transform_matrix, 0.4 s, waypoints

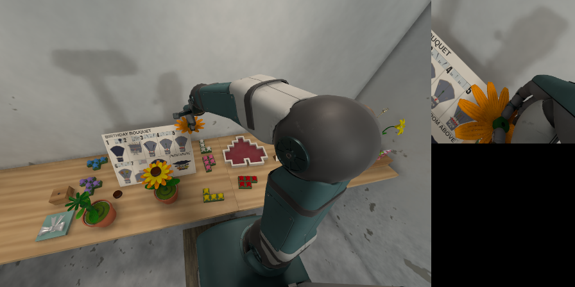R 536 167 337, -2 9 -100, 99 17 0, 9, tips 17 29 106, 18 62 108, 6 44 70. Base. Head -12 49. Camera 17 157 797, 65 -13 -75, -20 -98 0
matrix: -0.168 0.986 -0.017 0.536 0.981 0.169 0.094 0.167 0.096 -0.001 -0.995 0.337; gripper: 0.009; thumb: 0.017 0.029 0.106; index: 0.018 0.062 0.108; middle: 0.006 0.044 0.070
base: 0.000 0.000 0.000
head: -0.201 0.849

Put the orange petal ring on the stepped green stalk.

matrix: -0.447 0.894 -0.042 0.493 0.889 0.449 0.091 0.320 0.100 0.004 -0.995 0.321; gripper: 0.007; thumb: 0.017 0.030 0.106; index: 0.018 0.061 0.107
